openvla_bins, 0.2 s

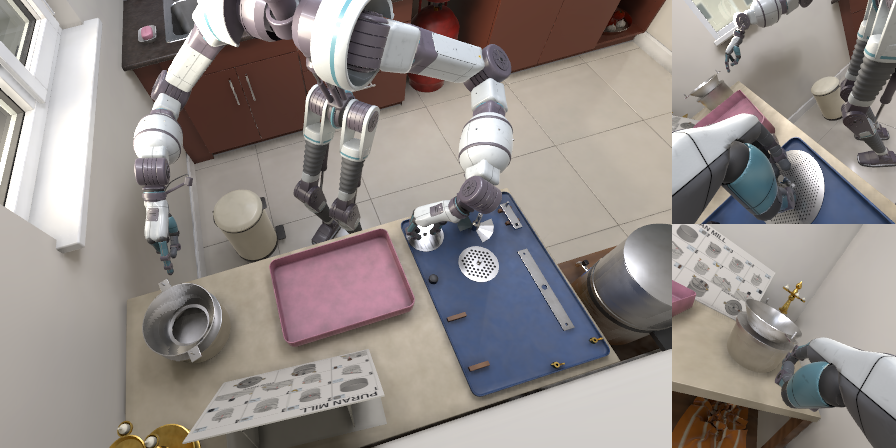R -508 84 1180, 8 71 70, -7 71 -70, 0, tips 45 96 117, 40 136 150, 8 50 80. L 289 23 1215, 9 50 86, 100 -6 -7, 27, tips 21 -35 153, 30 -82 155, 6 -82 155. Base. Camera 1113, -9 -50 -86

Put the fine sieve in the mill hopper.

128 128 128 128 128 128 0 128 128 128 128 128 128 128 128 128 128 128 128 128 128 128 48 128 125 128 128 131 128 128 131 128 128 128 128
